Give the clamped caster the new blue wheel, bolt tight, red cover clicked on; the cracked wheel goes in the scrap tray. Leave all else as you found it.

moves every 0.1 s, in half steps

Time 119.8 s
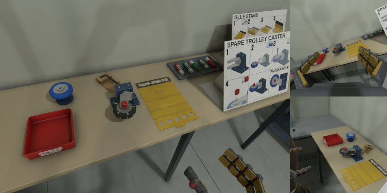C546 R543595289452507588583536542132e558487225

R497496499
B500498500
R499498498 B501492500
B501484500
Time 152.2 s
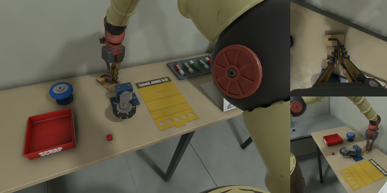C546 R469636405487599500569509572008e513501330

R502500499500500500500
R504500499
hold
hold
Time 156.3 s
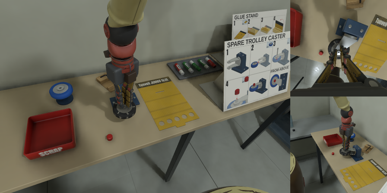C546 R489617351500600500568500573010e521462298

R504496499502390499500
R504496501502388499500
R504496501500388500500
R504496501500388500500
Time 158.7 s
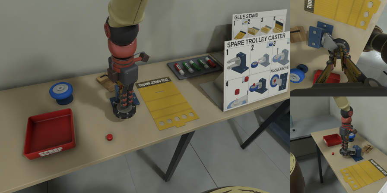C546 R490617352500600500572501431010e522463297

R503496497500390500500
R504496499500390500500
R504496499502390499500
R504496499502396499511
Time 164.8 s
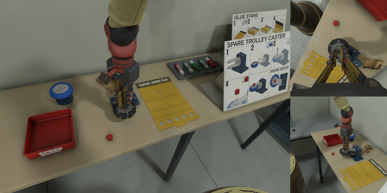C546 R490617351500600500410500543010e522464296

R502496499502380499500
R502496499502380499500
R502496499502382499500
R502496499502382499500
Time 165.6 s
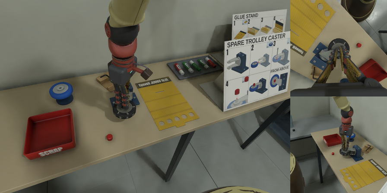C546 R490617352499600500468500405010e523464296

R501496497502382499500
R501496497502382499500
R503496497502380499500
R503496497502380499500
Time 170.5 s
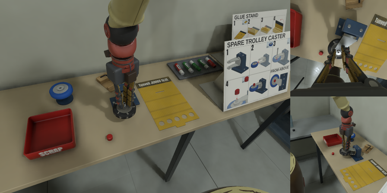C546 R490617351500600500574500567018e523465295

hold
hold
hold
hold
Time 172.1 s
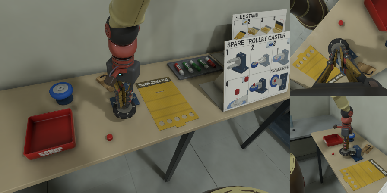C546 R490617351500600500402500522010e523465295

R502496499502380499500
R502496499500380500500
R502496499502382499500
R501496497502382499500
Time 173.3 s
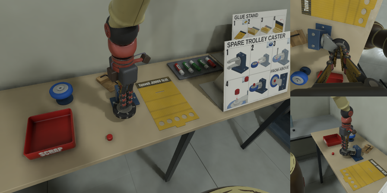C546 R490617352499600500566500425010e523466295

R504496499502380499500
R504496499502380499500
R504496499502382499500
R504496499502390499511
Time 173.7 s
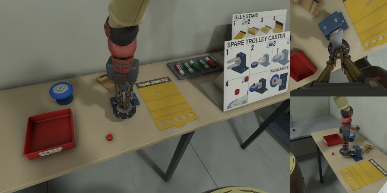C546 R489617351499600500599501488010e523466295

R504496499502428499500
R504496499502470499500
hold
hold
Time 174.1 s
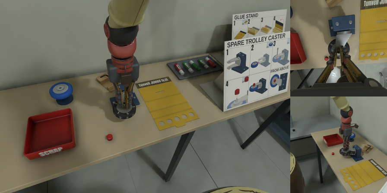C546 R490617351500600500595500531010e523466294

Re490498519
R502496499
hold
hold
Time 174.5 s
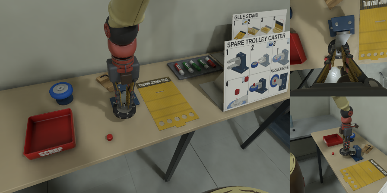C546 R490617352500600500595500530021e523465295

hold
R504496499498546501500
R504496499498592501500
R502498499500618500500
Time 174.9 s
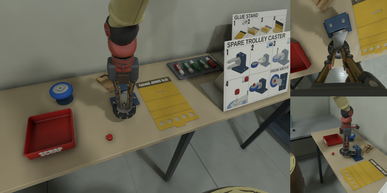C546 R490617352500600500600500500021e523465295

R501498497500618500500
R501496497501618502500
R503496497499618503500
R504496499498620501500
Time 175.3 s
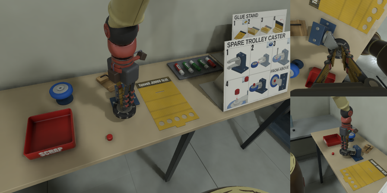C546 R490617351500600500568500426021e523465295

R503496501498620501500
R502498499500618500500
R502498499500618500500
R501496497500618500500
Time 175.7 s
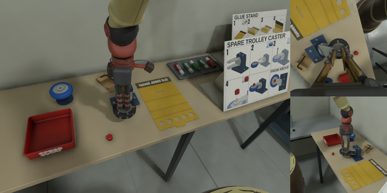C546 R490617352500600500501500400021e523465295

R502496499501618502500
R504496499499618503500
R504496499498618501500
R502496499498618501500
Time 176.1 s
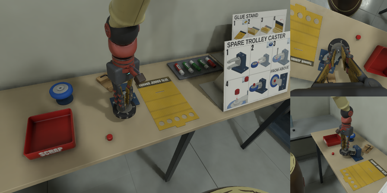C546 R490617352500600500420500440021e523465295

R501496497500618500500
R501496497501620502500
R503496497499620503500
R504498499498618501500
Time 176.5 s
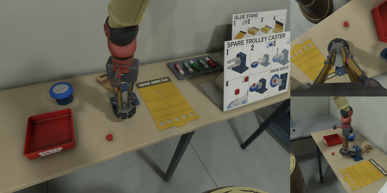C546 R490617351499600500402499520021e523465295

R504498499498618501500
R502498499500618500500
R502496499500618500500
R502496499500618500500
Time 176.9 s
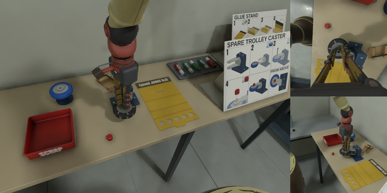C546 R490617352500600500440500580021e523465295

R502496499499618503500
R501496497501618502500
R504496499501620502500
R503498497500618500500
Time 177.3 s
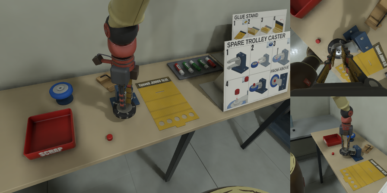C546 R490617352500600500529500596021e523465294

R502498499498610501479
R502498499498572501500
R502496499500530500500
hold
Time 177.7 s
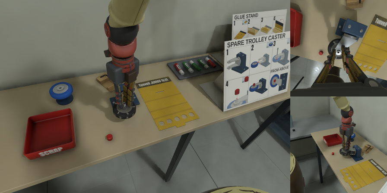C546 R490617352500600500574500567021e523466295

hold
hold
hold
hold
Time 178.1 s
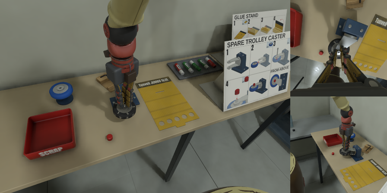C546 R490617351500600500574500568011e523466295

hold
R504496501501454502500
R504496501502408499500
R504496501502382499500
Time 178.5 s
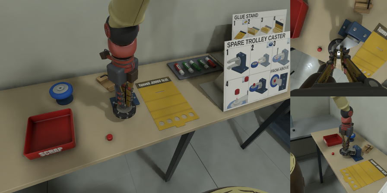C546 R490617351499600500559501581010e523466295

R503494501502380499500
R503494501500380500500
R503494501502380499500
R503494501502380499500
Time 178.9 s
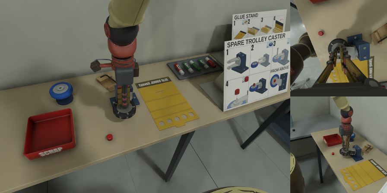C546 R490617351500600500470500595010e523466294

R503494501502380499500
R503494501502380499500
R503494501502380499500
R502492499502380499500
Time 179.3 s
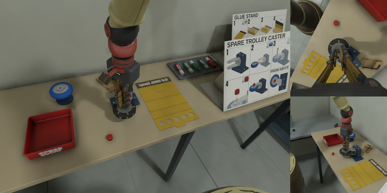C546 R490617351500600500409500541010e524466294

R502492499502380499500
R502492499502382499500
R502492499502382499500
R502492499502382499500
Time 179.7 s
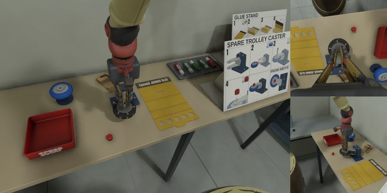C546 R490617352499600500408500460010e524466294

R501492497502380499500
R501492497502380499500
R501492497502382499500
R501492497502382499500
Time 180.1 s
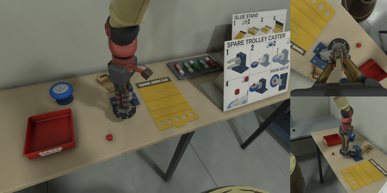C546 R490617352499600500468500405010e524466294

R501490497502382499500
R503490497502380499500
R503490497502380499500
R503490497502382499500
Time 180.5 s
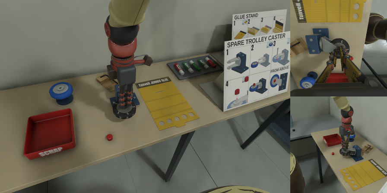C546 R490617352499600500540500408010e524466294

R503490497502382499500
R504490499502382499500
R504490499502380499500
R504490499502380499500
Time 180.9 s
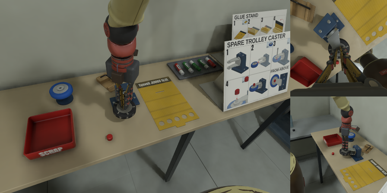C546 R489617352500600500598500478010e524466294

R504488499502388499500
R504490499503428501500
R504496499500472500500
R502500499
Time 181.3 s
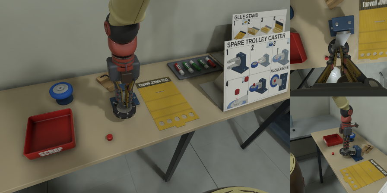C546 R490615351500600501595500531010e524465293

hold
R502498499500500500500
hold
hold
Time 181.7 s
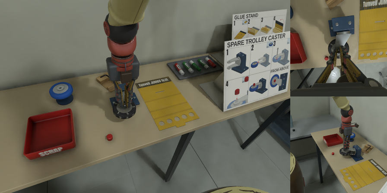C546 R490616352500600500595500531010e524465294

R503474497
R503452497
R502426499
R492422501
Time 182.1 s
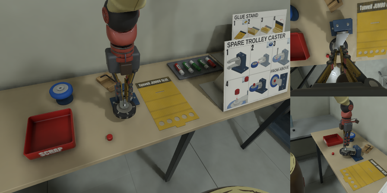C546 R490606352500600501595500531010e526461289

R446444509500502500500
R396480519
R372528523497504499500
R383560524498504501500
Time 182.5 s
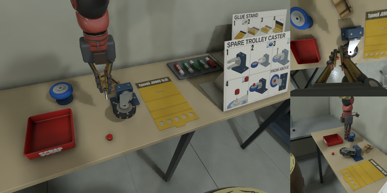C546 R469605356501600499596499529010e518464291

R432588512
R475596503502504506500
R503580497
R508552497
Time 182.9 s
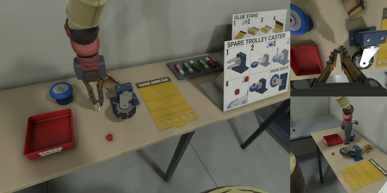C546 R463622357500600500596500527010e509476299

R504524499503500501500
hold
hold
hold
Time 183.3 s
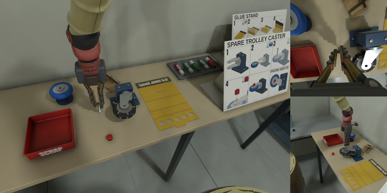C546 R463625357500600500596500527010e508478300

hold
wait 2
R502504499
R502510499
R502512499
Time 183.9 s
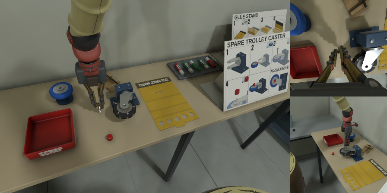C546 R463626357500600500596500527010e507479301

R502506499
hold
hold
R503500497498500501510
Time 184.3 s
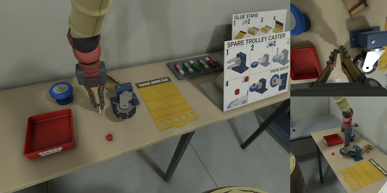C546 R463627357500600500596500527010e507479301

R503500497498500501505
hold
hold
hold
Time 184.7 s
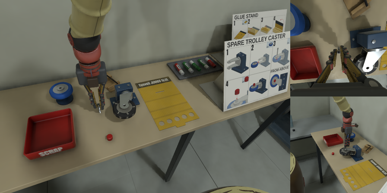C546 R463627357500600500596501527015e507480301

hold
R504488499502500499503
R504474499
R504456499509502490515
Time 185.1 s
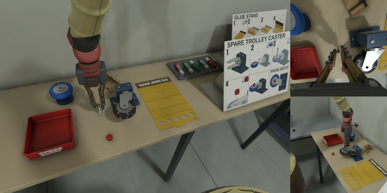C546 R463626357500600500596500527015e508479300

R504446499524504478500
R511446494538504471540
R522456485544506469540
R535468479549504471540
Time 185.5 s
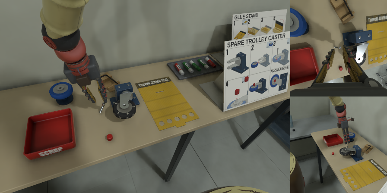C546 R466616356517596521595478522034e505473290

R547482470551500477540
R555488465554496485540
R560488459554492495540
R561488456551488511540
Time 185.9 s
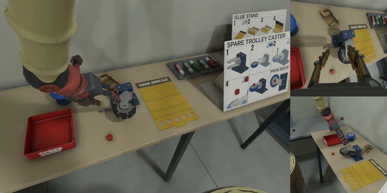C546 R475613350526580554592462512070e505471276

R564490453544484527540e552494443
R564492453532486540533e563486456
R560496455516492550500
R554502461507496553500e578492474
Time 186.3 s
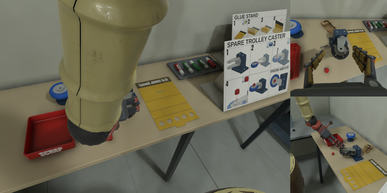C546 R487612341502569573598483514105e520469265

R537512478501498538500e541502496
R513524495498500518500
R498520507
hold
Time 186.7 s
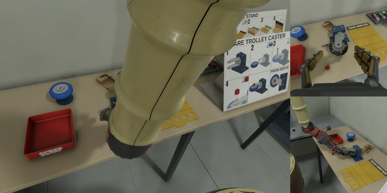C546 R491616339489568573599500514112e525471266

hold
hold
hold
hold
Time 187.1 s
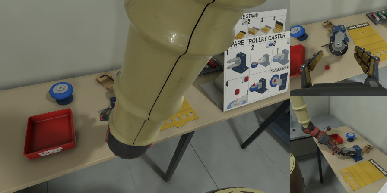C546 R492616339490568573599500514112e525470265

hold
hold
R500512517500500500493
R498528535
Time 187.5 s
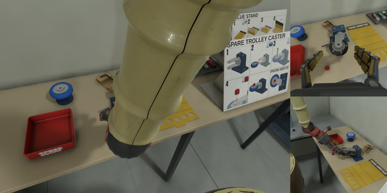C546 R491617340490568573599500514112e524471266

R495542551
R493542551
R496534542
R499522526501498502473
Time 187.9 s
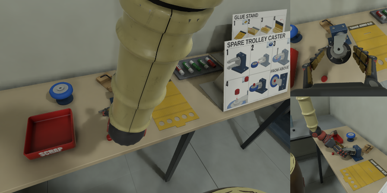C546 R490626350490568573599500514105e520479275

R502508510
hold
hold
hold
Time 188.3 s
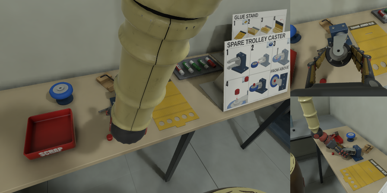C546 R490627351489568573599501515089e520481277

R509496484
R517496464
R526496442
R528492432500502500500
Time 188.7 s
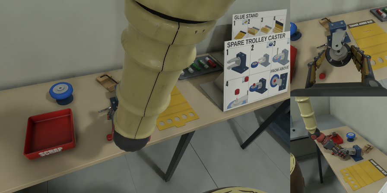C546 R492627345489568573599501515088e521480274

R529472434504504499500
R518450444505506496500
R480430463509508495500
R437422478510510492500
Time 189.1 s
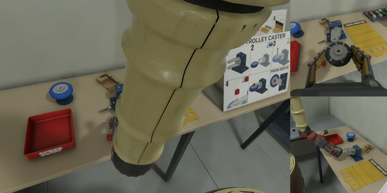C546 R496621334492566575599499512088e522473264

R395436492506512493500
R373458495501512497500
R363476497496516501500
R364486496492518503500
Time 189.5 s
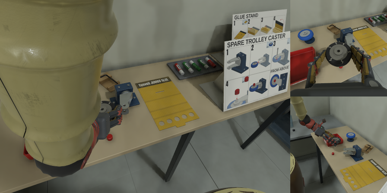C546 R474610333501564577600494503088e508470261

R366496496485520505500
R366508496481522507500
R366518496476524509500
R372526494472522510500
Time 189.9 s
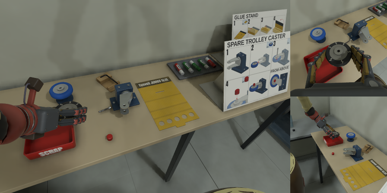C546 R443612332513573567599497485088e491475263

R392532495473518512500
R418536496477512513500
R457536499486506509500
R487530498
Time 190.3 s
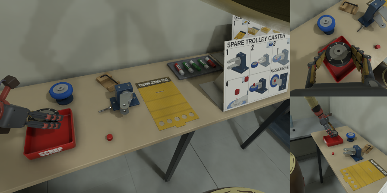C546 R425619332515583554597499475088e481483268

R504518499
hold
hold
hold
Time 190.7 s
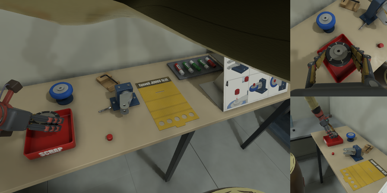C546 R425622332513584553597500475088e480485269

hold
hold
hold
R507506502508514497500
R508520505515524495500
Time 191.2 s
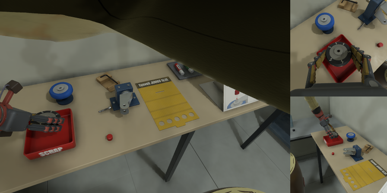C546 R425624332518582554595500469088e479486269

R506542504513520495500
R503552501
R504544499
R504528499501500502510
